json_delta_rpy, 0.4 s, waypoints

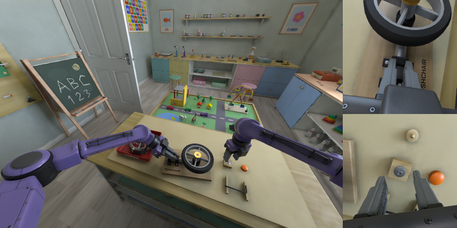R 453 -325 76, 0 0 -100, 12 -99 0, 44. L 483 -34 67, -15 -71 -69, -98 21 0, 15. Base. Camera 134 -4 602, 80 -4 -60, -5 -100 0

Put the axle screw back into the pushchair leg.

{"right": {"position": {"x": 2.0, "y": -0.1, "z": -26.0}, "rotation": {"roll": 0.0, "pitch": 0.1, "yaw": 0.1}, "grip": 0.29}, "left": {"position": {"x": 0.5, "y": -1.1, "z": -10.0}, "rotation": {"roll": 0.9, "pitch": 0.2, "yaw": -0.1}, "grip": 0.15}, "base": {"forward": 0.3, "left": 0.0, "turn_left": 0.0}}
